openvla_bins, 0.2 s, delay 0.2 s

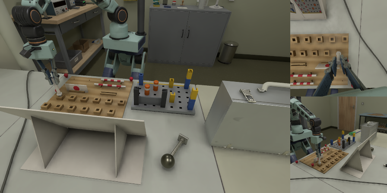R -447 -80 729, -3 79 62, -99 6 -13, 14. Base. Camera 533, 3 -78 -63

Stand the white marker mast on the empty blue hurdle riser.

148 104 117 129 124 125 13 128 128 128
